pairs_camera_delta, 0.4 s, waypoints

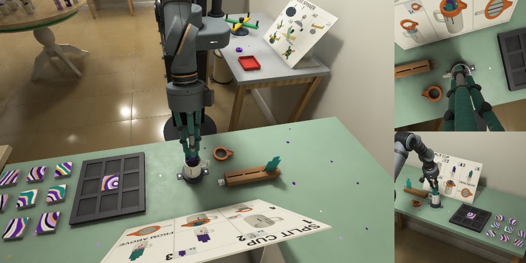R -16 53 574, 7 88 47, -77 35 -54, 24. Camera 1427, 0 -65 -76

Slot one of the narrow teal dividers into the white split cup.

position x=+0 y=+21 z=+24 rotation rx=-0.5 ry=-0.4 rz=+0.2 grip=-5
